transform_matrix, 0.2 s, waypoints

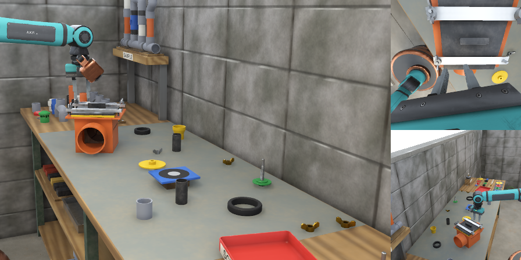R 518 331 226, 1 0 -100, 99 16 1, 36. Camera 781 -1529 547, 9 97 -24, 100 -9 2
matrix: -0.157 0.987 0.014 0.518 0.988 0.157 -0.002 0.331 -0.005 0.013 -1.000 0.226; gripper: 0.036

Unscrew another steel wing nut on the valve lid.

matrix: 0.043 0.999 0.003 0.473 0.999 -0.043 0.001 0.337 0.002 0.003 -1.000 0.218
